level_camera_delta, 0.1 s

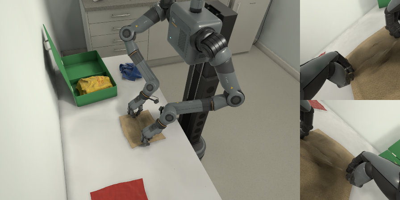R -35 1085 961, 1 100 0, -92 1 -39, 1, tips 18 42 121, 25 60 124, 6 58 123, -13 56 121. L 43 1085 777, -1 100 0, 93 0 38, 1, tips 18 -41 121, 25 -59 124, 6 -58 123, -13 -55 121. Base. Camera 1106, 4 70 71, 100 -5 0

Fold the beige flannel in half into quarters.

R497484500500500500499t501510496i499492497m500497499r500501500 L498485498500500500499t501490496i499509497m500503500r500500500 B500500500
